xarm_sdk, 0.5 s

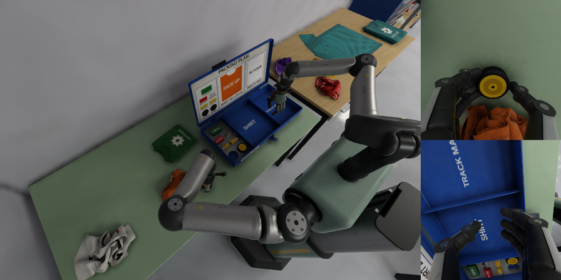R 509 -338 150, -1 0 -100, -99 13 1, 34, tips 0 -27 145, 23 25 147, 0 25 147, -23 25 147. L 432 259 27, 1 1 -100, -76 65 0, 59, tips 0 41 145, 23 -25 147, 0 -35 147, -23 -25 147. Base. Camera 170 489 1053, 39 -35 -85, -64 -77 3
right.set_servo_cartesian([509.4, -337.8, 150.2, 179.4, -0.3, -97.7])
right.set_gripper_position(229)
right.move_thumb(0.0, -26.8, 144.9)
right.move_index(23.0, 25.1, 146.7)
right.move_middle(0.0, 24.8, 146.5)
right.move_ring(-23.0, 24.7, 146.7)
left.set_servo_cartesian([431.8, 259.4, 27.3, -179.9, 0.6, -130.2])
left.set_gripper_position(395)
left.move_thumb(0.0, 41.5, 145.3)
left.move_index(23.0, -24.7, 147.5)
left.move_middle(0.0, -34.8, 146.9)
left.move_ring(-23.0, -24.9, 146.9)
base.move(0.0, 0.0, 0.0)

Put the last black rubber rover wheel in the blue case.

right.set_servo_cartesian([509.3, -337.5, 150.3, 179.4, -0.2, -97.7])
right.set_gripper_position(227)
right.move_thumb(0.0, -26.3, 145.1)
right.move_index(23.0, 25.0, 146.7)
right.move_middle(0.0, 24.2, 146.5)
right.move_ring(-23.0, 24.1, 146.6)
left.set_servo_cartesian([433.2, 251.2, 81.8, -179.9, 0.6, -130.2])
left.set_gripper_position(270)
left.move_thumb(0.0, 26.7, 143.0)
left.move_index(23.0, -17.5, 144.7)
left.move_middle(0.0, -27.0, 145.3)
left.move_ring(-23.0, -17.8, 144.5)
base.move(-0.1, 0.1, 0.0)
